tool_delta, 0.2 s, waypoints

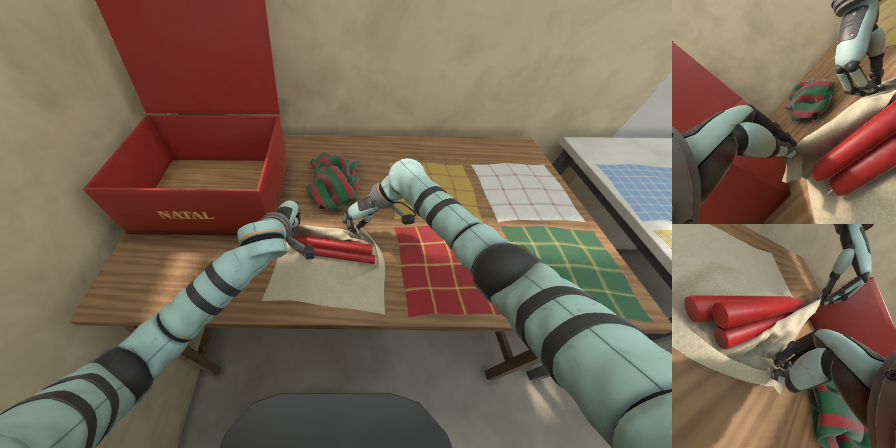R 56 584 460, -4 99 14, -99 -2 -12, 0, tips 14 36 103, 20 46 104, 4 46 104. L -100 521 421, 3 94 34, -10 34 -93, 0, tips 12 -34 106, 18 -43 106, 2 -40 106. Base. Head 0 46. Camera 1397, 0 78 63, 100 0 0

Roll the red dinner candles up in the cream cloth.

R500497491502499503500t501514494i497491497m500494498 L500500500500500500501t504467484i498521489m503511493 B500500500
